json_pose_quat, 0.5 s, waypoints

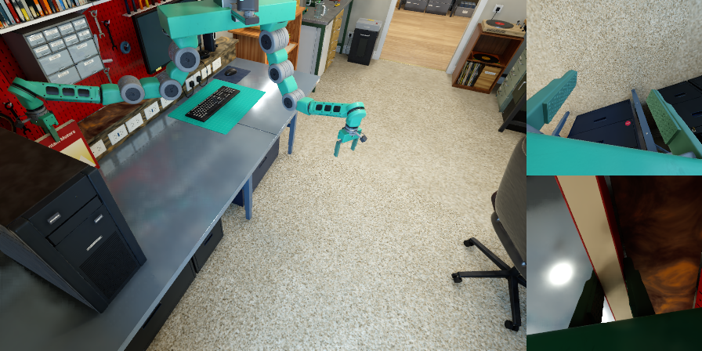R 8 -869 258, 1 0 -100, -80 -60 0, 25. L 504 406 88, 0 0 -100, 0 -100 0, 104. Base. Camera 1319 -537 1060, -62 34 -71, 47 88 2
{"right": {"position": [0.008, -0.869, 0.258], "rotation": [0.000, -0.895, 0.446, -0.003], "gripper": 0.025}, "left": {"position": [0.504, 0.406, 0.088], "rotation": [0.000, -1.000, 0.000, 0.000], "gripper": 0.104}, "base": [0.000, 0.000, 0.000]}

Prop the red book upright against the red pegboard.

{"right": {"position": [0.008, -0.870, 0.259], "rotation": [0.001, -0.895, 0.446, -0.002], "gripper": 0.056}, "left": {"position": [0.505, 0.405, 0.088]}}
